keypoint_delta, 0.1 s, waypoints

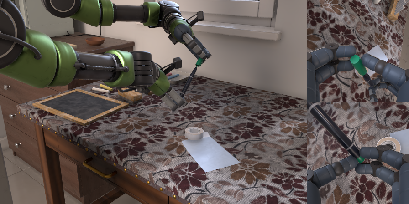R 71 325 829, 59 70 41, 31 28 -91, 0, tips 0 -9 129, 12 11 131, -12 2 128. L 153 221 900, 59 62 -52, -34 -39 -86, 7, tips 0 13 129, 12 -11 130, -12 -11 130. Camera 418, 0 37 93, 100 1 0

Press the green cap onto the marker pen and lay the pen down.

R500500500499499500499499500t500506497i500489493m500500500 L493509492502504505498499494t500497498i500503499m500505497
